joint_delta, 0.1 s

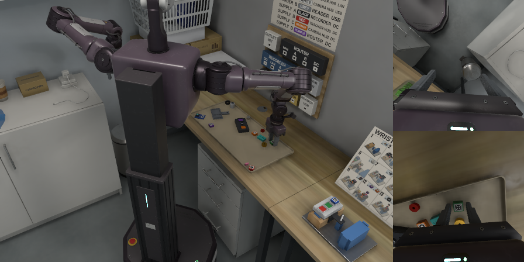R joints 83 70 -124 89 -49 -2 -21, 398 -438 771, 0 0 -100, -76 -64 -1, 36. L joints -29 116 11 109 -63 15 121, 411 422 975, 0 0 -100, 0 100 0, 110. Torso joints 769. Base. Camera -963 -500 1864, 74 26 -62, 33 -95 -1

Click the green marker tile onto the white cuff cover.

R500499500498500501499464 B500500500
